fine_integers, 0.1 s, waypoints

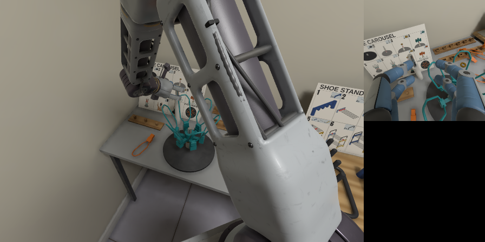R 867 -13 270, 51 -64 -58, -82 -56 -10, 44, tips 19 -30 147, 18 30 146, -18 30 146, -18 -30 146. Base. Head -19 44. Camera 251 163 698, 68 -23 -69, -32 -95 0
86695,-1258,27037,21993,-12306,11991,4437,1864,-2992,14672,1842,3045,14630,-1842,2991,14636,-1842,-2971,14636,0,0,0,-3301,7681

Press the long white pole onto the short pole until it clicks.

93174,2514,25046,20818,-11784,13686,4445,1864,-2985,14676,1842,3012,14613,-1842,3001,14630,-1842,-2982,14630,41,23,-9,-3371,7676
